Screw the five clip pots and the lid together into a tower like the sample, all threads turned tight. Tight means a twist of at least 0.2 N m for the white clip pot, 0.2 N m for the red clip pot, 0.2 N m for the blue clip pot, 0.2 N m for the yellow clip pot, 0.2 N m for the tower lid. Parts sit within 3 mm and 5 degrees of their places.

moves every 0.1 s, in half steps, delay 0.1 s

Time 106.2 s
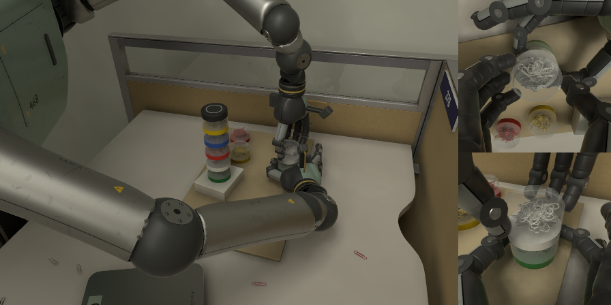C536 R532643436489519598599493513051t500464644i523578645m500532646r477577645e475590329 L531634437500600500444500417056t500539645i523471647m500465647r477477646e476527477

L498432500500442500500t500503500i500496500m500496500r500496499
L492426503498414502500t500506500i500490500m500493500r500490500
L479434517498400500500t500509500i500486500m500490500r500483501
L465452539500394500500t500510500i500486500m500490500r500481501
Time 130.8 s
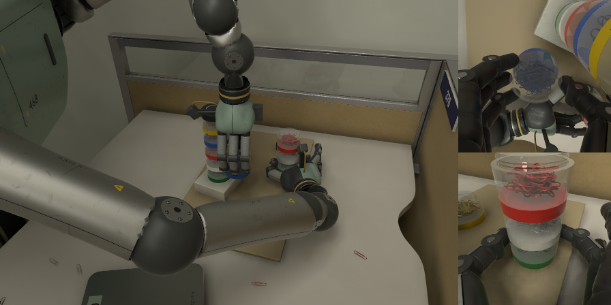C536 R531643436488519597599493514051t500464644i523578645m500533647r477577645e475590329 L501619409500600500504500600053t500537645i523474647m500466647r477476646e475521472

L565470568500386500500e490490527
L567468567500386498500e491486519
L565470568500386500500e493492515
L565470568500386500500e494492506
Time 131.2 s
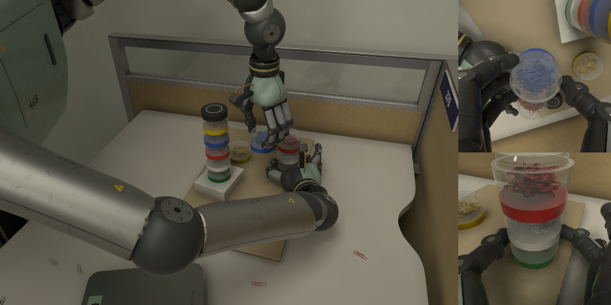C536 R531643436488519597599493514051t500464644i523578645m500533647r477577645e475590329 L516613423500600500427500569053t500537645i523474647m500466647r477476646e472518478

L563474566500390500500e500502502
L552484555500402498500e508514499
L535510538500420498500e512526499
L517518521502446500500
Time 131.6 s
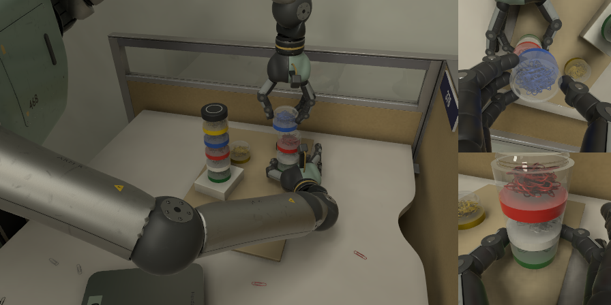C536 R531643436488519597599493514051t500464644i523578645m500533647r477577645e475590329 L529610436500600500400500498053t500537645i523474647m500466647r477476646e472518480

L507512508502476500500
L500500500500496498500
L496498500
hold
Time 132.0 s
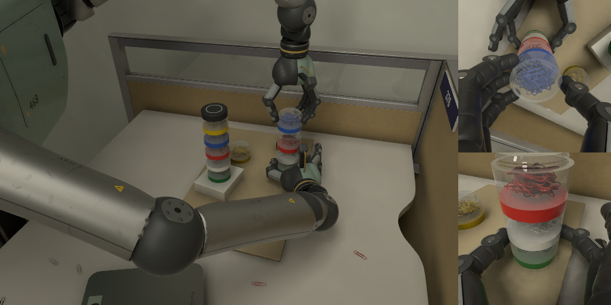C536 R531643436488519597599493514051t500464644i523578645m500533647r477577645e475590329 L531612437500600500402500481053t500537645i523474647m500466647r477476646e473521481

hold
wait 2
L496498498
hold
hold
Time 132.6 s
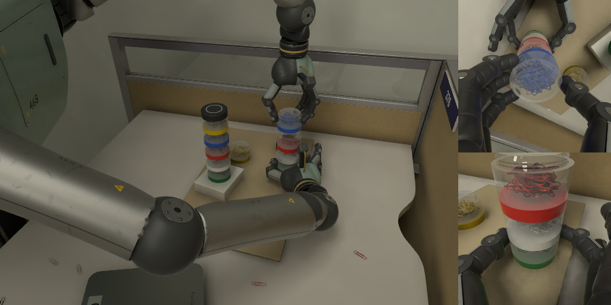C536 R531643436488519597599493514051t500464644i523578645m500533647r477577645e475590329 L531612437500600500402500481053t500537645i523474647m500466647r477476646e473521481

hold
L500510500
L502520500
L500524500
L498516500500508500500
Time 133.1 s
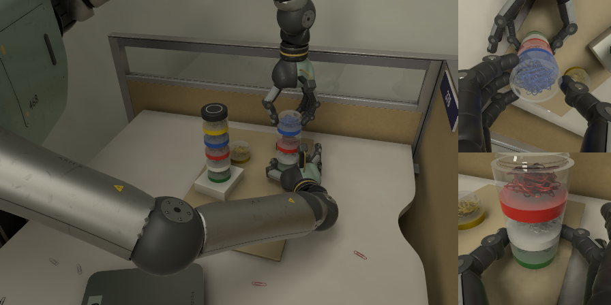C536 R531643436488519597599493514051t500464644i523578645m500533647r477577645e475590329 L532614437500600500402500481053t500537645i523474647m500466647r477476646e473523481

L498508500500548500500
L498502498500592500500
L498500498500616500500e496476478
L498500498500620500500
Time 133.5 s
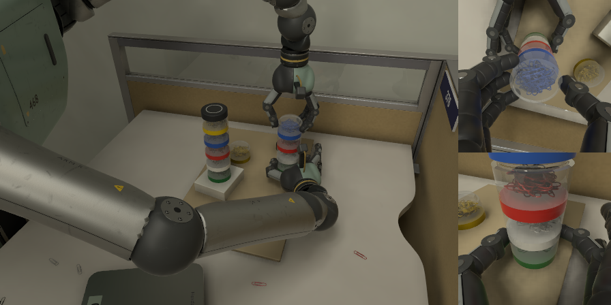C536 R531643436488519597599493513051t500464644i523578645m500533647r477577645e475590329 L532617437500600500401500516053t500537645i523474647m500466647r477476646e474522480

L498500498500620498500
L498500498500618498500e492474476
L498500498502616500500
L496500498502616500500e497488480
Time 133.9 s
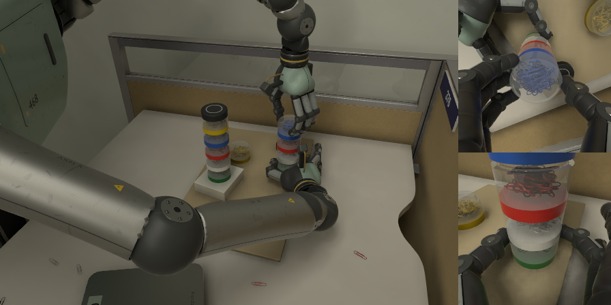C536 R531643436488519598599493513051t500464644i523578645m500533647r477577645e475590329 L532617437500600500450500586053t500537645i523474647m500466647r477476646e471516476

L496500498500614500500
L496500500500612500500e502500494
L496500500500614500500e504504498
L496500500500612500500e504506500
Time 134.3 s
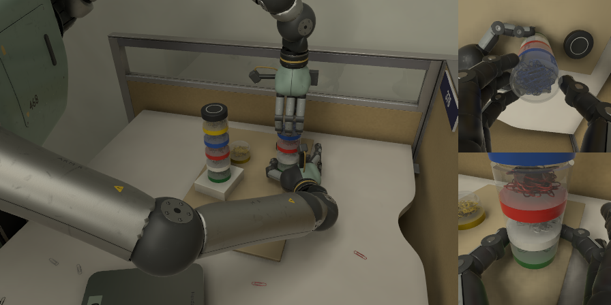C536 R531643436488519598599493513051t500464644i523578645m500533647r477577645e475590329 L531617436500600500522500597053t500537645i523474647m500466647r477476646e470513474

L494500500502612500500e502504496
L494500502502612500500e502504496
L496500502500612500500e502502496
L498500502500614500500
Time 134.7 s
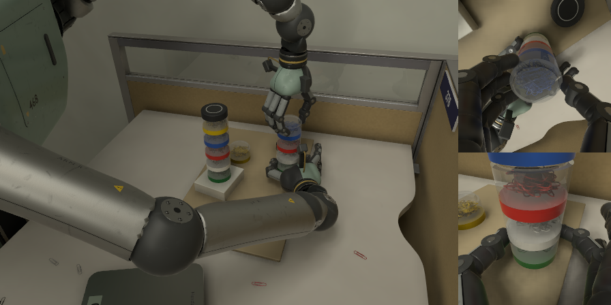C536 R531643436488519598599493513051t500464644i523578645m500533647r477577645e475590329 L531617436500600500592500539053t500537645i523474647m500466647r477476646e470513474

L498500502500614500500e500500494
L496500502500612498500e502504500
L498500504500614498500e502502498
L498500504502614500500e502502494
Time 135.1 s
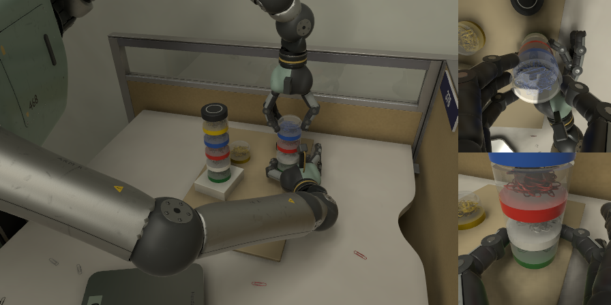C536 R531643436488519598599493513051t500464644i523578645m500533647r477577645e475590329 L531617437500600500594500467053t500537645i523474647m500466647r477476646e470512474

L500500502502614500500e504506496
L500500502500612500500e504508500
L500500502500612500500e504508500
L500500502500614500500e504506498
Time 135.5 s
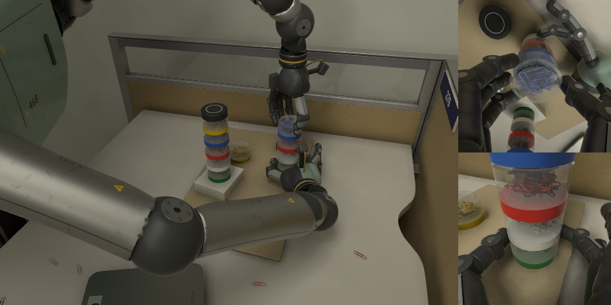C536 R531643436488519598599493513051t500464644i523578645m500533647r477577645e475590329 L531617437500600500528500404053t500537645i523474647m500466647r477476646e470511474

L500500502500604500500e504506496
L500500500500562500500
L500500500500522500500
hold
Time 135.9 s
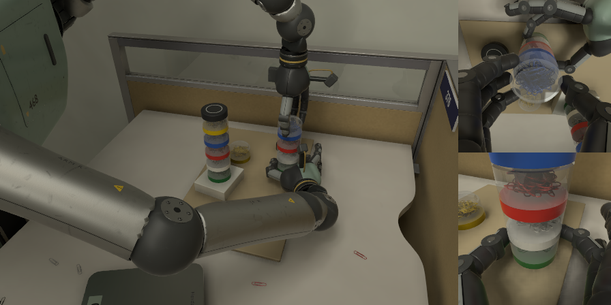C536 R531643436488519598599493513051t500464644i523578645m500533647r477577645e475590329 L531617437500600500463500407053t500537645i523474647m500467647r477476646e470512473

hold
L498498502500502498500t500491499i500505499m500505499r500504499
L498498502500504498500t500497500i500502500m500501500r500501500e506512506
L498498500500506500500t500501500i500499500m500499500r500499500e508516505
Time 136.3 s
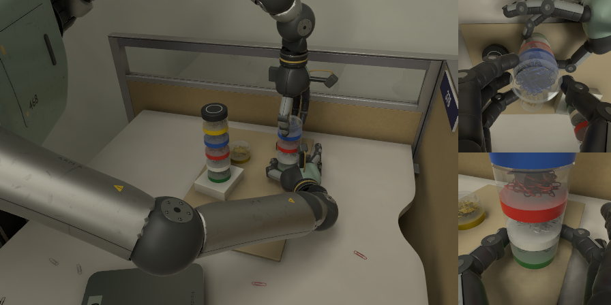C536 R531643436488519597599494513051t500464644i523578645m500533647r477577645e475590329 L531617437500600500458500409053t500537645i523474647m500467647r477476646e470511473

L498498500500498500500e508518505
L498500498500456500500i500499500m500499500r500499500e516544521
L498500500498410500500t500501500i500499500m500498500r500499500
L496500502498388500500t500503500i500496500m500496500r500497500
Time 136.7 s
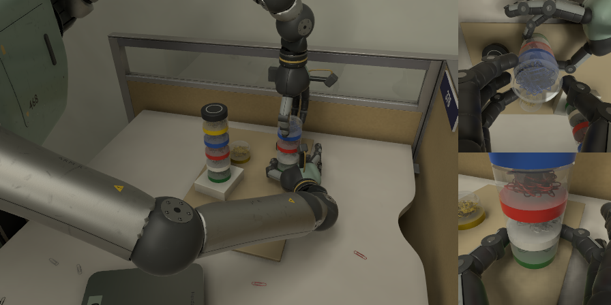C536 R531643436488519598599493513051t500465644i523578645m500533647r477577645e475590329 L531617437500600500461500408056t500539645i523473647m500465647r477475647e471516477

L496498500500382500500t500506500i500492500m500495500r500491500
L498498498500382502500t500506500i500489500m500497500r500488500
L498498498500382502500t500503500m500499500
L498498500500384500500t500499500e506510496
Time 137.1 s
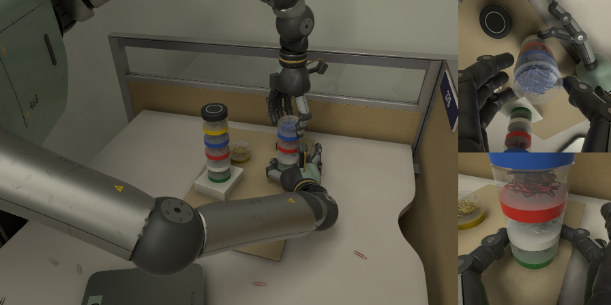C536 R531643436488519597599493514051t500464644i523578645m500533647r477577645e475590329 L531617437500600500551500414064t500544645i523467647m500461647r477468647e474524481

L496500500500382500500t500497500e501496492
Rt500529491m500453479 L498498498500382500500t500496500
L498500498500382500500e504510496
L498500500500384500500e501498492
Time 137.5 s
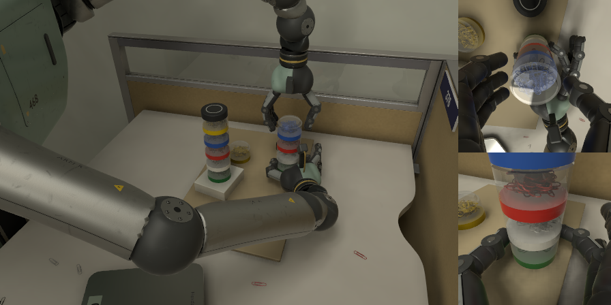C536 R531643436488519597599493514051t500464644i523578645m500533647r477577645e475590329 L531617437500600500596500474064t500543645i523462647m500461647r477462647e474525481

L498496500500384500500e501500492
L498496498500384500500t500499500e502504494
L498500500500382500500e501500492
L498498500500382500500e504504494
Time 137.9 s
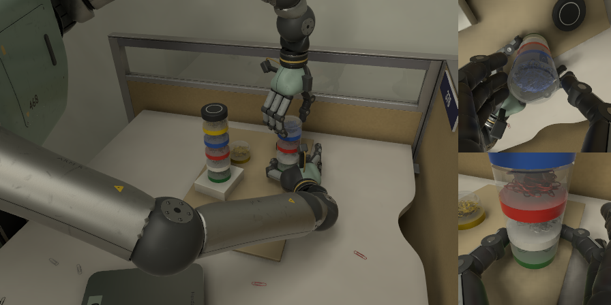C536 R531643436488519597599493514051t500464644i523578645m500533647r477577645e475590329 L531617437500600500576500565062t500541645i523462647m500461647r477462647e474525481

L496498498500382500500e504508496
L496500500498384500500e502504498
L498498500498386500500e502500494
L498498500500382500500e501500492
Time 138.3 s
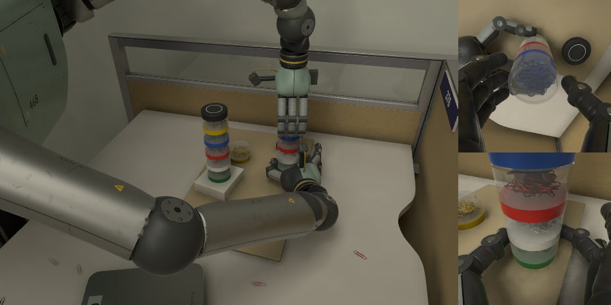C536 R531643436488519597599493514051t500464644i523578645m500533647r477577645e475590329 L531617437500600500498500600062t500541645i523462647m500461647r477462647e474525481

L498498498500382500500e504506494
L498498498500382500500e504506494
L498498500500390500500e501498492
L498498500500432500500
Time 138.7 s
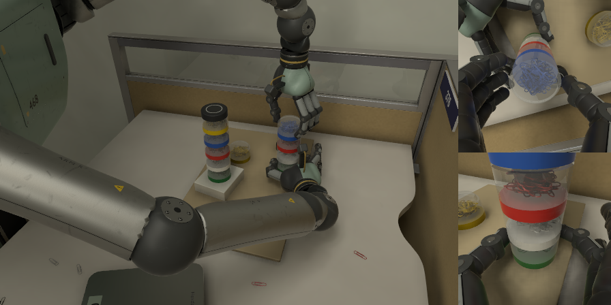C536 R531643436488519597599493514051t500464644i523578645m500533647r477577645e475590329 L532617437500600500429500571062t500541645i523462647m500461647r477462647e474525481

L498498500500474500500
hold
hold
L496498500500504500500t500498500i500502500m500502500r500502500
